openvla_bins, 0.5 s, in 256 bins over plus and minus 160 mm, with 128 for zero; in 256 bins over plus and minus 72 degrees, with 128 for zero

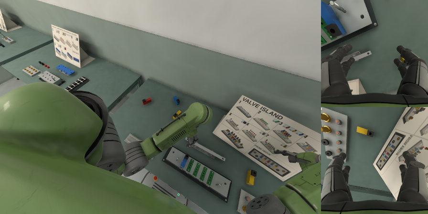R 560 279 525, 0 57 82, 23 -80 55, 126, tips 18 -74 147, 18 74 147, -18 74 147, -18 -74 147. L 131 160 676, -9 53 84, -57 -72 40, 104, tips 18 60 147, 18 -60 146, -18 -60 147, -18 60 147. Base. Camera 762, 0 -57 -82

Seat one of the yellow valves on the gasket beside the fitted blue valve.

128 128 128 128 128 128 255 128 128 128 128 128 128 128 128 128 128 128 128 116 59 200 131 76 38 210 128 128 128 128 128 128 128 128 128 128 128 128 128 128 128
